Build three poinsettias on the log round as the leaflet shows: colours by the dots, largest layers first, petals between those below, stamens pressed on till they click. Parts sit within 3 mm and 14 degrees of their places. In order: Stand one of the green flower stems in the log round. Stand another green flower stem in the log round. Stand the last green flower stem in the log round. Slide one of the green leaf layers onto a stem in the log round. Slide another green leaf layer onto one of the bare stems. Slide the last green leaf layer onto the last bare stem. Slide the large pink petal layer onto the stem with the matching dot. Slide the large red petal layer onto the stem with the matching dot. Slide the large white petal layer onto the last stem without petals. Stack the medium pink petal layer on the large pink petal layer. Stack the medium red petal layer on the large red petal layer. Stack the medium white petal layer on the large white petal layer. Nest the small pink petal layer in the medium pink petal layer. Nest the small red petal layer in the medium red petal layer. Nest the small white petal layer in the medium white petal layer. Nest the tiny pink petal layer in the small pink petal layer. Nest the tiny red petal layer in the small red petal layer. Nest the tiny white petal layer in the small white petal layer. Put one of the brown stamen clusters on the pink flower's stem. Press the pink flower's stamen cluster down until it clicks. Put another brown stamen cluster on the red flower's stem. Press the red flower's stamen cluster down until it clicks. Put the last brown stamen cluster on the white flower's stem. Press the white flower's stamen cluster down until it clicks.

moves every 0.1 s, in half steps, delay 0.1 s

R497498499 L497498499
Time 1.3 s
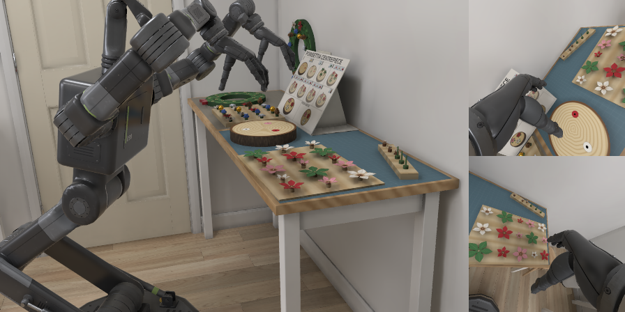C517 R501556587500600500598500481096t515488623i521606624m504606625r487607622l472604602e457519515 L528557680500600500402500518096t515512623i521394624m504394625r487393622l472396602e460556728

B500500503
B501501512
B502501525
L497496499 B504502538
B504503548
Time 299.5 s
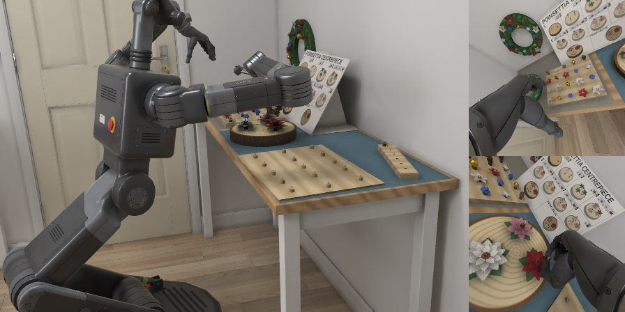C517 R530598682504600505565494576001t517534606i519556608m506544568r490542560l478541555e535557584 L460557767500600500415500447096t515512623i521394624m504394625r487393622l472396602e378557756

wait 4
R497506499503500501500
R497514499
R497520499
R497518499
R497514499
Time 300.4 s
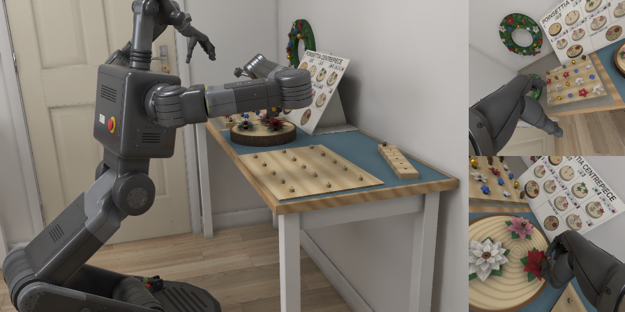C517 R529601682504600506565493576001t517534606i519556608m506544568r490542560l478541555e535559584 L460557767500600500415500447096t515512623i521394624m504394625r487393622l472396602e378557756

R497512499
R499510498
R499508498
R501504497
Rt501502499i500497499
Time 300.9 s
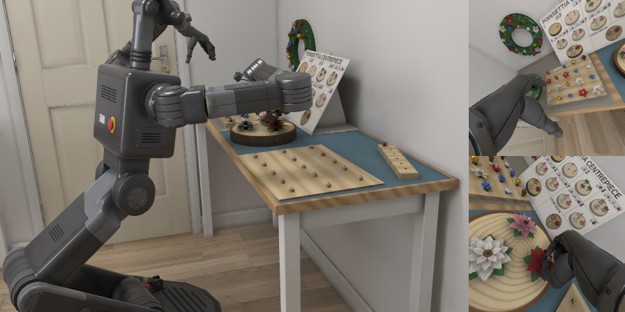C517 R529604682504600506565493576001t517534606i519556608m506544568r490542560l478541555e535561584 L460557767500600500415500447096t515512623i521394624m504394625r487393622l472396602e378557756

hold
hold
Rt500501499i500498499
Rt499500500i501500500
Rt499499500i500501500
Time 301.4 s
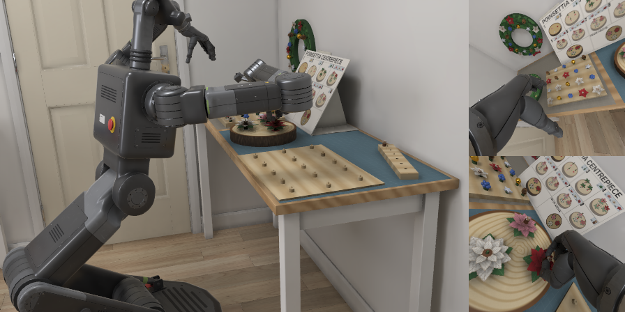C517 R529604682504600506565493576001t518534607i518556609m506544568r490542560l478541555e535561584 L460557767500600500415500447096t515512623i521394624m504394625r487393622l472396602e378557756

Rt500498500i500502500
Rt500497501i499503500
Rt500497500
Rt500497500i499506499m500500502r500500502l500500502
Rt500499499r500498503l501499503
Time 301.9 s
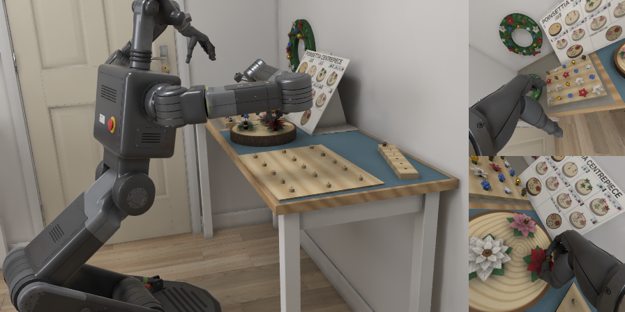C517 R529604682504600506565493576006t517531607i518560609m506544568r490542560l478541555e535561584 L460557767500600500415500447096t515512623i521394624m504394625r487393622l472396602e378557756

Ri500503499m500500502r500499504l501498503
Rm500500502r500499503l501499503
R499494498498500501500m500500502l500500502
R500488496495500503500m500500502r500500502
R501482497493500504500m500500502
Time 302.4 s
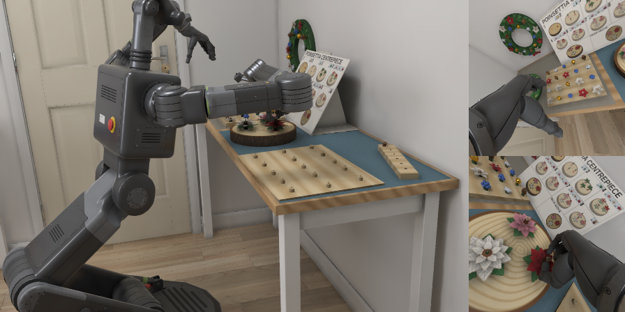C517 R529604682503600505565494576009t517530606i518564608m506544571r490540565l479539559e535560585 L460557767500600500415500447096t515512623i521394624m504394625r487393622l472396602e378557756

R501480497491500505500m500500502
R501484497494500506500m500500502
R500488496
hold
hold
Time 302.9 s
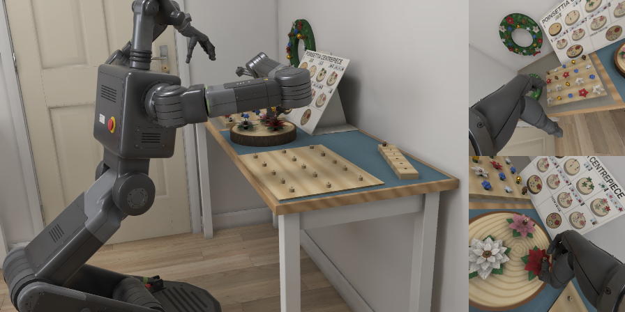C517 R529601682500600500565500576009t517530606i518564608m506544574r490540566l479539559e535558586 L460557767500600500415500447096t515512623i521394624m504394625r487393622l472396602e378557756

Rt500505500i500495500
hold
Ri500495500
Ri501495500
R499498498i501495500
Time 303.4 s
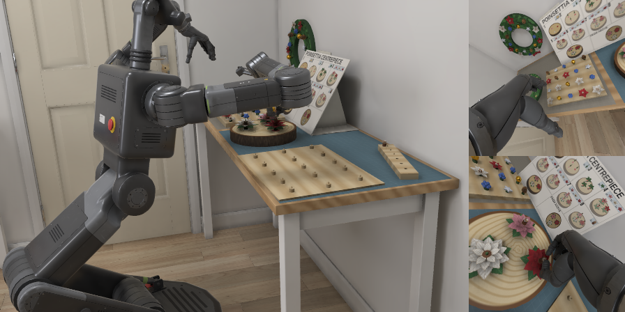C517 R529601682500600500565500576002t517534606i518559608m506544574r490540566l479539559e535558586 L460557767500600500415500447096t515512623i521394624m504394625r487393622l472396602e378557756

Rt501502500i501495500
Rt500503500i500495499
Rt500503500i500496499
Rt500503500i500497500
Rt500503500
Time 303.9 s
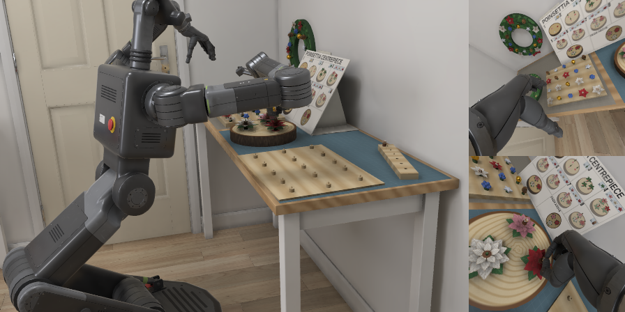C517 R529601682500600500565500576000t517537606i519553608m506544574r490540566l479539559e535558586 L460557767500600500415500447096t515512623i521394624m504394625r487393622l472396602e378557756

R499500498t500504500i500499500
R499506498t500505500
R499510498t501502498i501497498
R500512496m500500498r500500498l500500498e499498498
R500512496t501504497i501494497m500500497r500500497
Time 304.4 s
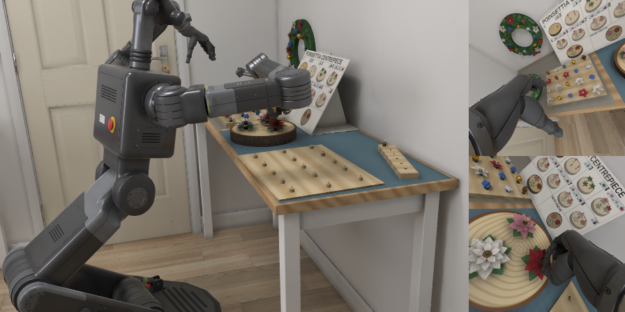C517 R529602682500600501565500576000t518540606i520551607m506544573r490540565l479539559e535559586 L460557767500600500415500447096t515512623i521394624m504394625r487393622l472396602e378557756

R500516496t501510494i502490494m500500497l500500497
R498520496t502516491i503486491m500500497r500500497
R500524496m500500497r500500497l501501498
R500526496m500500497l501501498
R500530496m500500497r500500497l501501498
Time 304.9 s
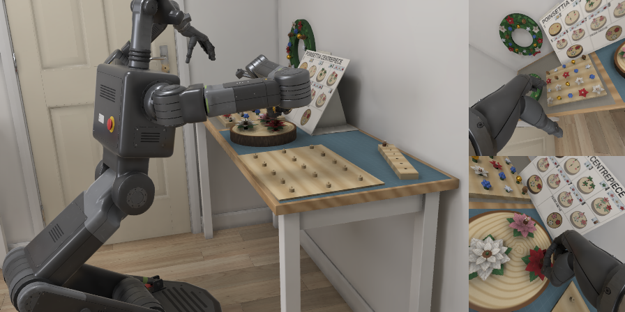C517 R529603682500600502565499576000t517540605i520550606m506544569r491540561l479540556e535559586 L459557767500600500415500447096t515512623i521394624m504394625r487393622l472396602e377556756

R500532496m500500497l500500498
Rm500500497r500501497l500500498
Rm500500497l500500498
R499532494l500501498
Rm500501498r499501499
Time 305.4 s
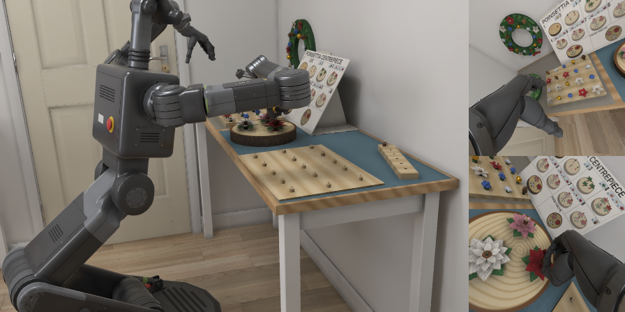C517 R529603682500600502565498576000t517540605i520551606m506544564r491541557l479541552e535559586 L459557767500600500415500447096t515512623i521394624m504394625r487393622l472396602e378556756

Rr499501499
Rl500501499
Rr500501499
R501524493
R501516493
R502504495
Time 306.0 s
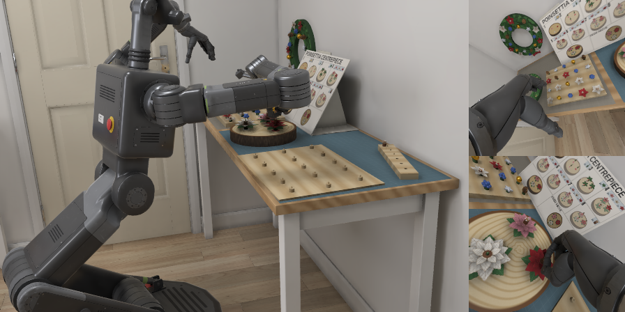C517 R529603682500600502565499576000t517540605i520550606m506545563r490543556l478542551e535559586 L459557767500600500415500447096t515512623i521394624m504394625r487393622l472396602e378556756

R500492496
R500484496
R498480496
R498482496i503486490
hold
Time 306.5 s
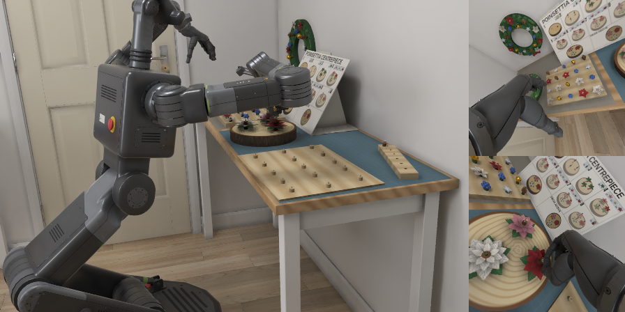C517 R529600682500600500565500576000t517541606i519550607m506545563r490543556l478542551e535558586 L460557767500600500415500447096t515512623i521394624m504394625r487393622l472396602e378556756

hold
Rt503515490
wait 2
R507498492500502500500t502513492i502488492m500500499r500501499
R519498485500506500500t501507494i501495495m500500501r500500501l500499501
R545500470500510500500t500496499i499507499m500498507r500498506l501498505
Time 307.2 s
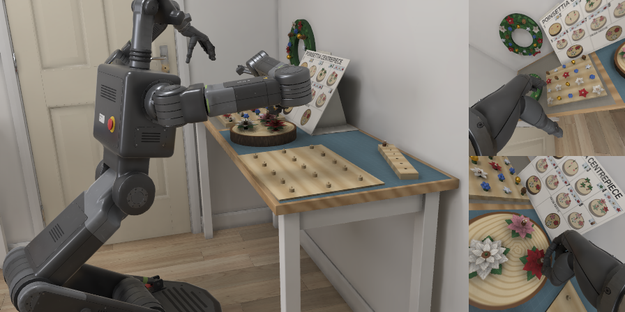C517 R531600681500600500566500575000t517541606i520550607m506545562r490543556l478542551e534557585 L460556767500600500415500447096t515512623i521394624m504394625r487393622l472396602e377556756

R564502463500514500500t500488501i498516501m500499507
R565502460500522500500t500487502i498516502r500498508l501498507
R556502465500528500500t500489502m500500502e500496479
R549502469500532500500t500496500i500503500m500500505r500500504
R555502467499534498500
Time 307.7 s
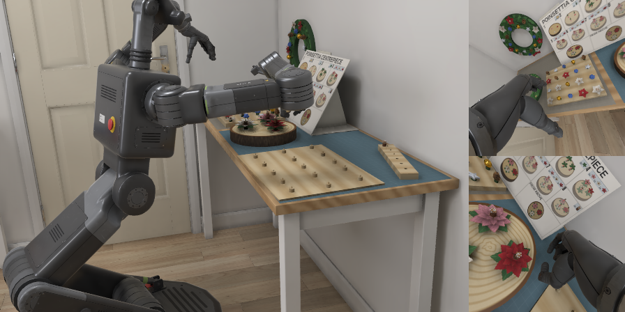C517 R543600673499600500577500564013t517528607i517567608m507544570r490540565l479539559e535558579 L460557767500600500415500447096t515512623i521394624m504394625r487393622l472396602e377556756

R564504463499536498500
R572506456500536500500
R575506454500540500500i500499500
R575506454502540499500t500501500e499500489
R574506457499540498500
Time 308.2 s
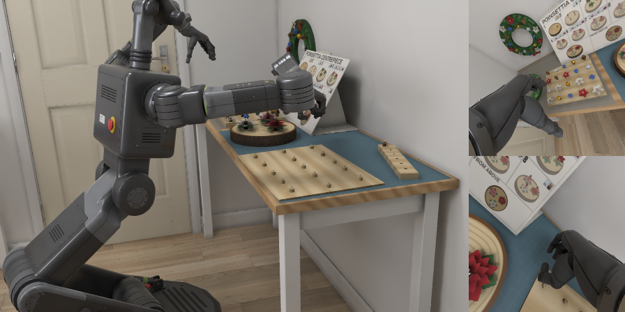C517 R561602663500600500594500534012t517528606i518566608m506544574r490540566l479539559e534559575 L460556767500600500415500447096t515512623i521394624m504394625r487393622l472396602e378557756

R575506454500540500500
R573506455500542500500
R575506454500542500500
R574504457499542498500
R574504457499540498500e501500513
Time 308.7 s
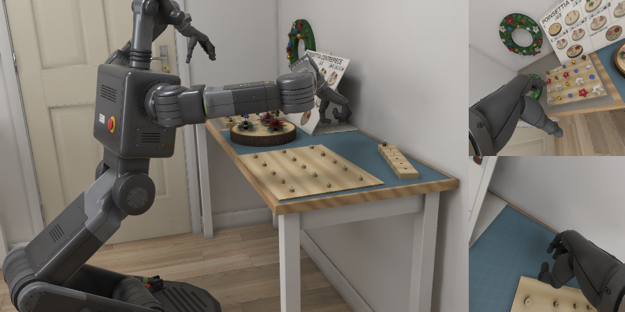C517 R580604653499600500600501500011t517528606i518566608m506544574r490540566l479539559e535560575 L460557767500600500415500447096t515512623i521394624m504394625r487393622l472396602e377556756

R571504459501540497500e501498518
R565504460502538499500e502496524
R551502468500538500500e501502527
R540504473500536500500e501504531
R553510468499532498500e501508531
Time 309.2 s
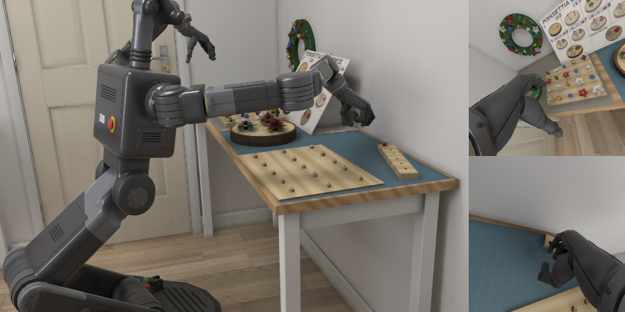C517 R593605645499600500596501472011t517528606i518566608m506544574r490540566l479539559e535559579 L460557767500600500415500447096t515512623i521394624m504394625r487393622l472396602e377556756

R576514456499528498500e499508532
R583522448499526498500
R572522456500520500500
R549518469500514500500
R531510481501510497500
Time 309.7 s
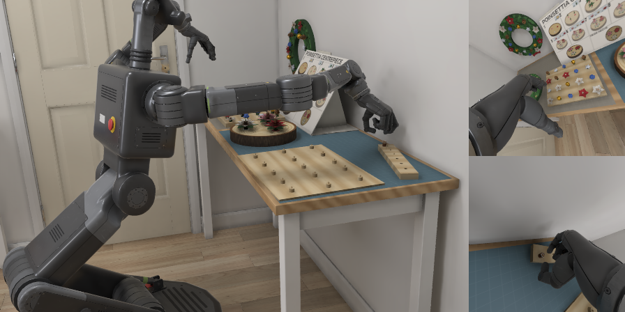C517 R609610636499600500588501452011t517528606i518566608m506544574r490540566l479539559e535562587 L460557767500600500415500447096t515512623i521394624m504394625r487393622l472396602e377557756

R513502491
hold
R499498498500500500500
hold
hold
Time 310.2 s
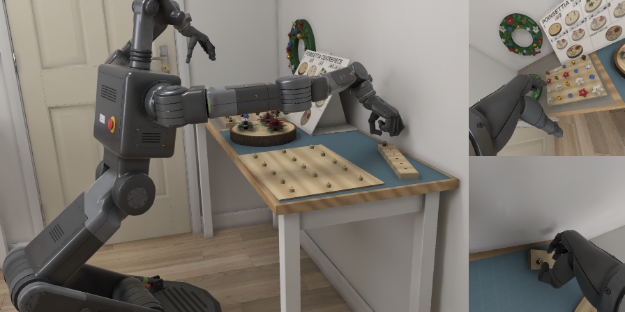C517 R612610634500600500586500449011t517528606i518566608m506544574r490540566l479539559e535563589 L460557767500600500415500447096t515512623i521394624m504394625r487393622l472396602e377557756

hold
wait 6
R501506497
R501516497
R499526498
R497528499
